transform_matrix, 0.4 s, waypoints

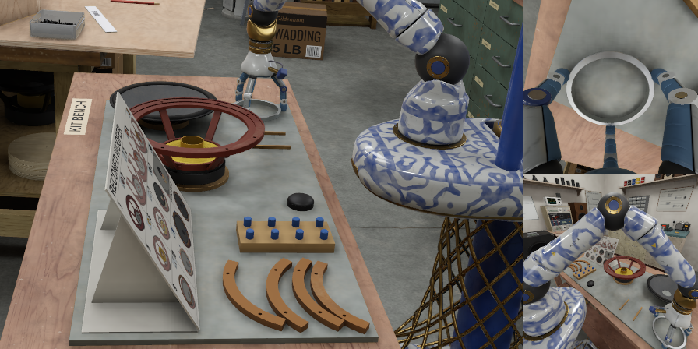R 397 -377 31, 0 0 -100, 100 5 0, 126, tips 0 -72 148, 61 35 148, -61 35 149. Base. Camera 660 1609 796, -13 -89 -43, -99 11 7
matrix: -0.055 0.998 0.000 0.397 0.998 0.055 0.001 -0.377 0.001 0.000 -1.000 0.031; gripper: 0.126; thumb: 0.000 -0.072 0.148; index: 0.061 0.035 0.148; middle: -0.061 0.035 0.149
base: 0.000 0.000 0.000

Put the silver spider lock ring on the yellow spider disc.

matrix: -0.022 1.000 0.001 0.414 1.000 0.022 0.000 -0.341 0.000 0.001 -1.000 0.084; gripper: 0.111; thumb: 0.000 -0.063 0.148; index: 0.051 0.030 0.149; middle: -0.050 0.029 0.149
